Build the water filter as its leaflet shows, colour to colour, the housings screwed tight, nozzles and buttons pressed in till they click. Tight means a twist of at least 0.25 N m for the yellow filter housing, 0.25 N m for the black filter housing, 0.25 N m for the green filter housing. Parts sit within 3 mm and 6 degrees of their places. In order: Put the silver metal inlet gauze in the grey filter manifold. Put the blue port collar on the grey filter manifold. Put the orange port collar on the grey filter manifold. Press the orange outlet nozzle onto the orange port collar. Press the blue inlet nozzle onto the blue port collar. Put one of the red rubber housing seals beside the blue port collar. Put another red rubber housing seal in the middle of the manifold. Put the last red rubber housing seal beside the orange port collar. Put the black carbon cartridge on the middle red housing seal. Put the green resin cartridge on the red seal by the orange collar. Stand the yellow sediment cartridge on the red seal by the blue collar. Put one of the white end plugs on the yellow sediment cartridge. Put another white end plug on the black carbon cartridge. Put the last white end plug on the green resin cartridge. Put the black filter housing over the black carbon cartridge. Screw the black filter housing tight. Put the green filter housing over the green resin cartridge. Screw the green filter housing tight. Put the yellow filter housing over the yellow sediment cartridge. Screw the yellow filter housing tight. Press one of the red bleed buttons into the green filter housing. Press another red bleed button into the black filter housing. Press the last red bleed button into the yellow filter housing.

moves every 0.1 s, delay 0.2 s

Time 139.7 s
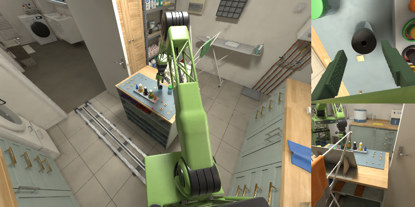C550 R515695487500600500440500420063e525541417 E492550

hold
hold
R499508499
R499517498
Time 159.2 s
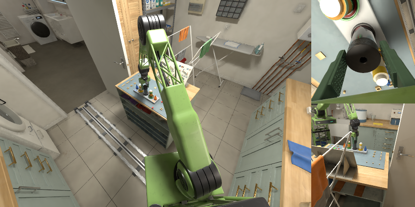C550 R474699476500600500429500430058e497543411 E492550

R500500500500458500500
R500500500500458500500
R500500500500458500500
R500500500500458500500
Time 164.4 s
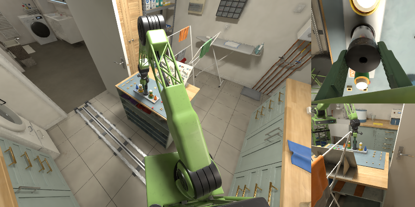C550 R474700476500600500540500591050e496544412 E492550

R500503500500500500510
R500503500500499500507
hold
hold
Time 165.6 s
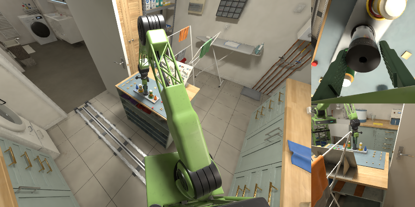C550 R474700476500600500477500597057e496543411 E492550

R500501500499459500500
R501500500499459500500
R501500500500458500500
R500500500500458500500
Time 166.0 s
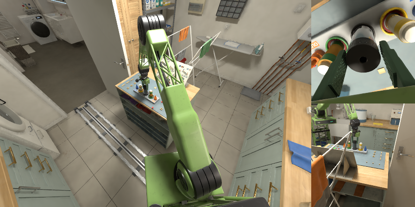C550 R474700476500600500420500560057e497544411 E492550

R499500500500458500500
R500501500500458500500
R500500500500458500500
R500500500500458500500
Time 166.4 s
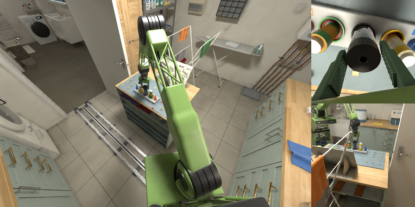C550 R474700476500600500400500509057e496543411 E492550

R500500500500458500500
R500500500500458500500
R500500500500458500500
R500500500500458500500
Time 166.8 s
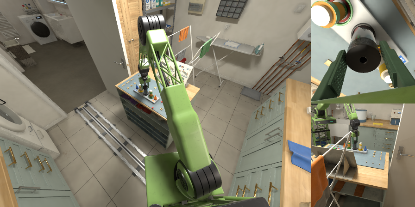C550 R474700476500600500419500442057e496543411 E492550

R500500500500458500500
R500500500500459500500
R500500500500459500500
R500500500500458500500
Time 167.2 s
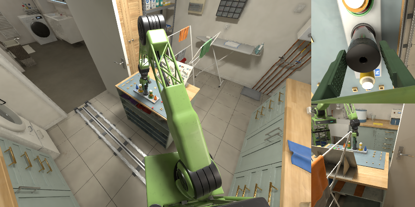C550 R474700476500600500461500408057e497543411 E492550

R500500500500458500500
R500500500500458500500
R500500500500458500500
R500500500500458500500
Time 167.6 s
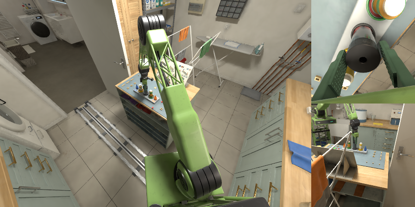C550 R474700476500600500522500403057e497543411 E492550

R500500500500458500500
R500500500500458500500
R500500500500461500500
R500500500500476500500
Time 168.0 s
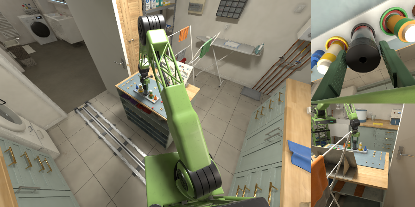C550 R474700476500600500580500441057e497543411 E492550

R500500500500491500500
hold
hold
R500500500500501500460
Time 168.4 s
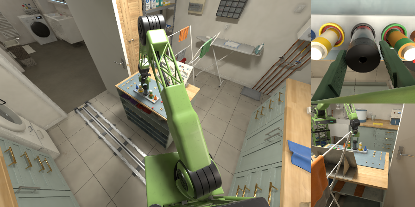C550 R474700476500600500592500460057e497543411 E492550

R500500500500501500460
R500500500500500500460
R500500500500500500490
R500500500500503500490
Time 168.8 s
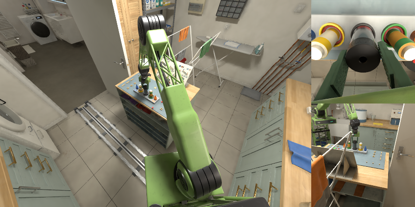C550 R474700476500600500591500459051e497543411 E492550

R500501500500517500490
R500501500500532500500
R500502500500540500500
R500502500500541500500
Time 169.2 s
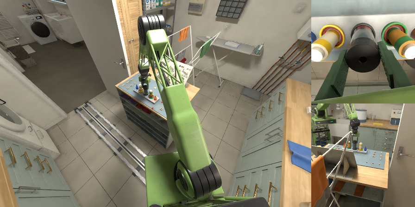C550 R474700476500600500583500444050e497543412 E492550

R500502500500541500500
R500502500500541500500
R500502500500541500500
R500502500500542500500
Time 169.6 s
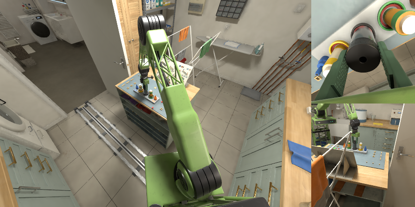C550 R474700476500600500536500407050e497544412 E492550

R500502500500542500500
R500502500500541500500
R500502500500541500500
R500502500500541500500
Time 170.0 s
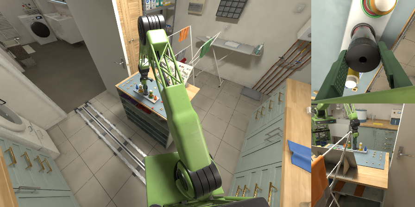C550 R474700476500600500475500403050e497543412 E492550

R500502500500541500500
R500502500500541500500
R500502500500541500500
R500502500500542500500
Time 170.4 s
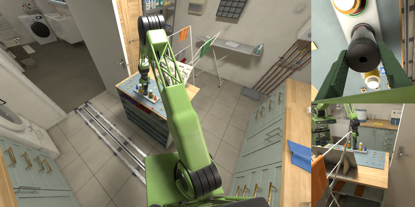C550 R474700476500600500424500435050e496543412 E492550

R500502500500542500500
R501502500500541500500
R500502500500541500500
R500503500500541500500
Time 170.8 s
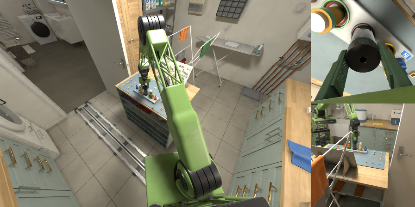C550 R474700476500600500400500498050e496543411 E492550

R500503500500541500500
R500503500500541500500
R500503500500542500500
R500503500500542500500
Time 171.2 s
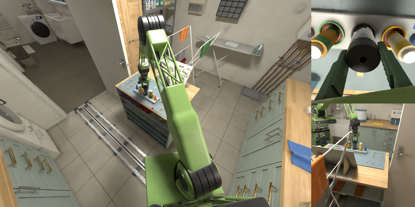C550 R474700476500600500413500549050e496544412 E492550

R500503500500541500500
R500503500500541500500
R500503500500541500500
R500503500500541500500
